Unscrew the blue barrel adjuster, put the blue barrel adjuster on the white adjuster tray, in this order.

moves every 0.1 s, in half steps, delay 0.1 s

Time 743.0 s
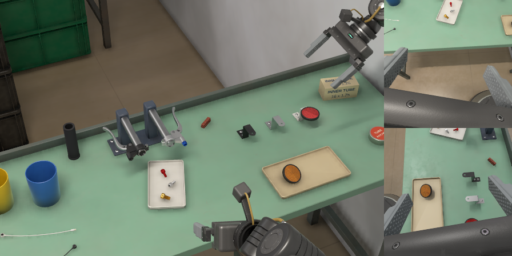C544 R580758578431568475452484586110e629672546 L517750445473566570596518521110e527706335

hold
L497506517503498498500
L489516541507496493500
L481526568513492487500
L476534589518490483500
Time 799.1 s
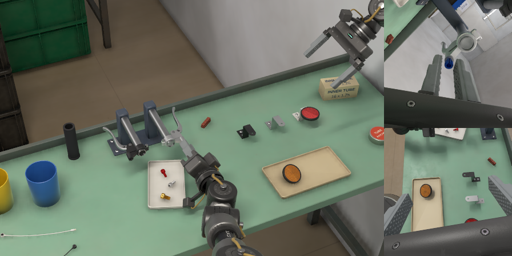C544 R580758578431568475452484586110e629673546 L495802555459505591453413483018e523771433

L502502499451506609500e501502497
L500500500449506610500e499504498
L500500500449506610500e499504498
L500500500450506612500e502500499
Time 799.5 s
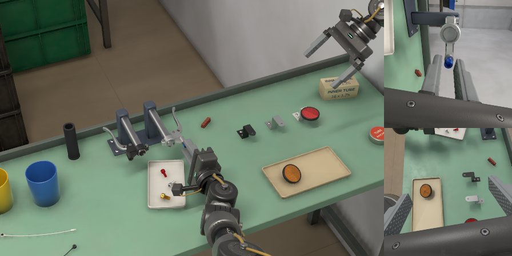C544 R580758578431568475452484586110e629673546 L495802554459505591526405517018e523770433

L502498499452506610500e501496502
L500498500450506612500e502496499
L500500500449506610500e500500500
L500500500449506610500e500504500
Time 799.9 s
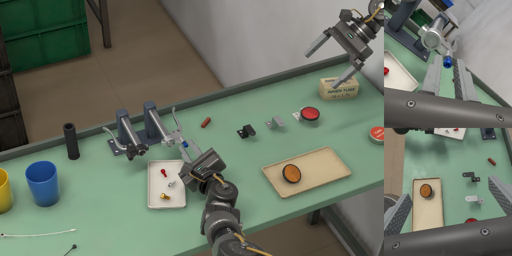C544 R580758578431568475452484586110e629673546 L495802554459505591582459539018e523770434

L502500499450508612500e499504498
L501500497450508612500e498498501
L499500498450506612500e501496497
L500498500461504588500e501498504
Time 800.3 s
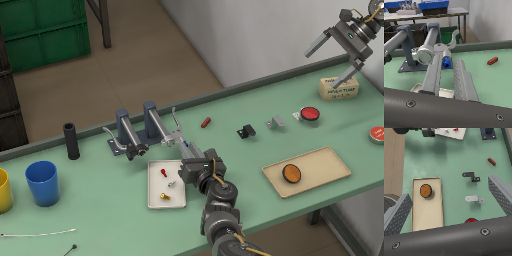C544 R580758578431568475452484586110e629673546 L495802554459505591584540535018e523770433

L501498502478502546500
L500500500493502515500
hold
L499500498500500500482
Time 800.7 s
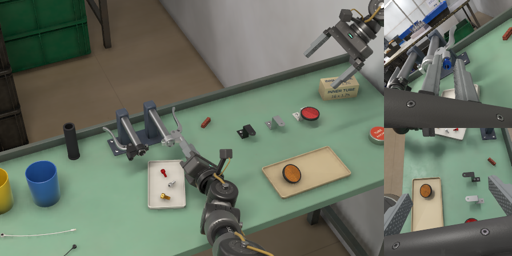C544 R580758578431568475452484586110e628672546 L495802555459505591561575523018e523769434

hold
hold
hold
hold
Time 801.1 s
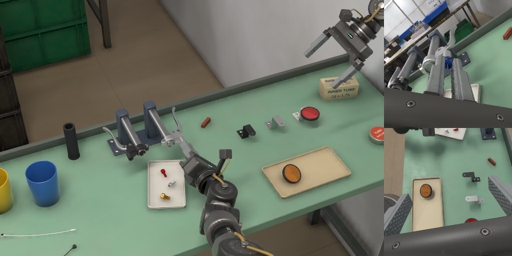C544 R580758578431568475452484586110e628672546 L495802554459505591561575523010e523769434

hold
hold
hold
L503502501518498456500
L503502501538496414500
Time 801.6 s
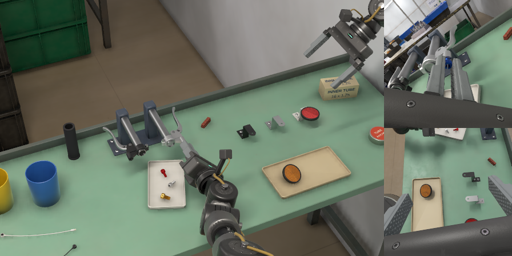C544 R580758578431568475452484586110e628672546 L495802554459505591563574525010e523769434

L503502501548496392500
L503502501549496391500
L503500501550494388500
L503500501550494388500
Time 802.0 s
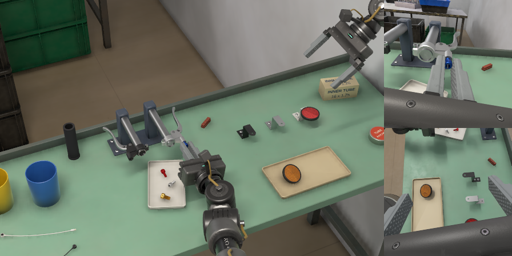C544 R580758577431568475452484586110e628672546 L495802554459505591591505541010e524780430

L503500501550494388500
L503500501550494388500
L503500501550494388500
L503500501550494388500
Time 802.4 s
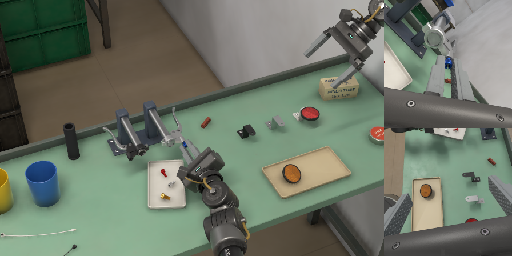C544 R580758578431568475452484586110e629672546 L495802554460505591563429532010e528793428

L503500501550492388500
L503500501550492388500
L503500501550494388500
L503500501550494388500
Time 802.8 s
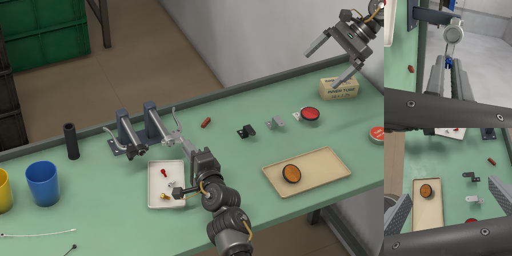C544 R580758578431568475452484586110e629672546 L495802554459505591493400502010e536804429

L503500501550494388500
L501500502549494387500e532518515
L501500502550494388500e508504504
L501500502551494387500e494496499
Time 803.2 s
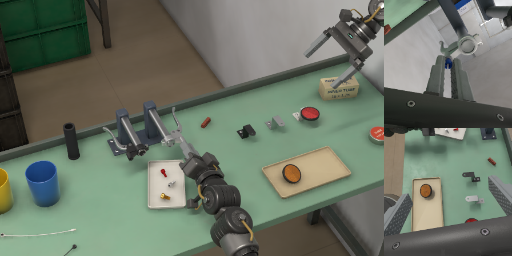C544 R580758578431568475452484586110e628673546 L495802554459505591428437471010e545810432

L501500502551496387500e497496499
L501500502551496387500e501500502
L501500502550494388500e500500500
L501500502548494390500e497498499
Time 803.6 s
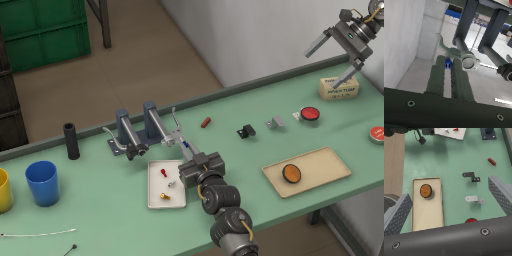C544 R580758578431568475452484586110e628672546 L495802554459505591410517459010e545810432

L501500502549494391500e496496498
L501500502551494390500e501500502
L501500502551494390500e501500502
L501500502549494391500e500498500
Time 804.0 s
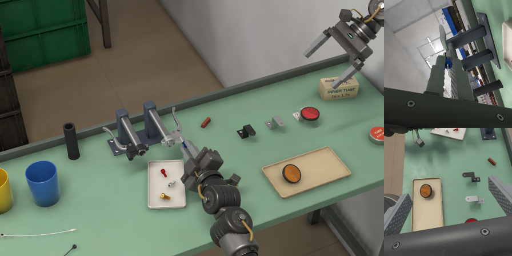C544 R580758578431568475452484586110e629673546 L495802554459505591453584474010e545810432

L501500502548494390500e500498500
L503500501547494395500e503500501
L503500498536496417500e502504499
L504500495523498445500e499504496
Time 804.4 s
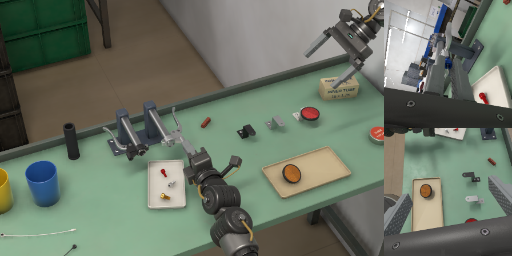C544 R580758578431568475452484586110e629673546 L495802554459505591523597505010e545810432

L504500495512500472500
hold
hold
hold
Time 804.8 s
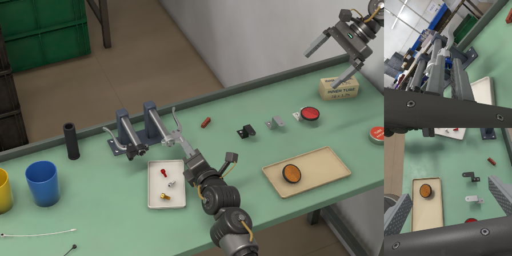C544 R580758578431568475452484586110e629672546 L495802554459504591540591514010e545810432

L503500498491500516510
L503500501482502534508
L503500501469504565500
L499500498458506591500e450468481
